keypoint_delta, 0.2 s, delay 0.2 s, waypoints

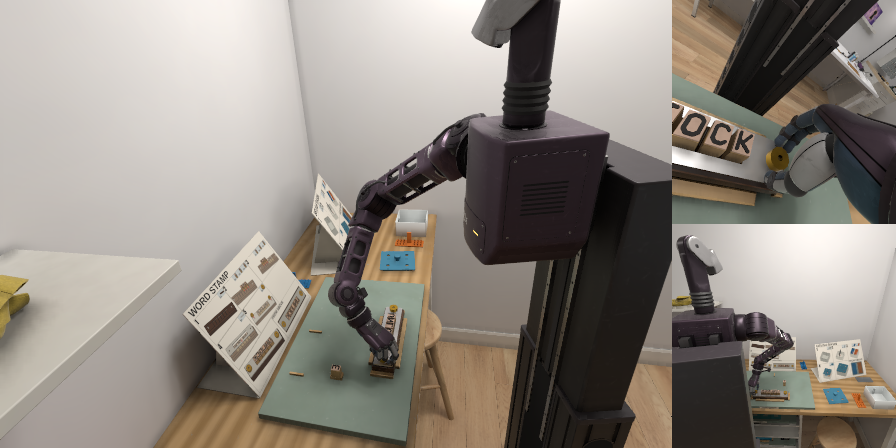R 41 770 740, 0 100 0, 82 0 -57, 30, tips 12 18 104, 20 60 105, 6 60 105, -9 34 56, -18 33 50. Base. Camera 835, -5 45 89, 99 11 0

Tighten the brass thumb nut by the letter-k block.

R500499499506501495492501505t501504500i500496500m500495500r500500499l501500498 B500500501
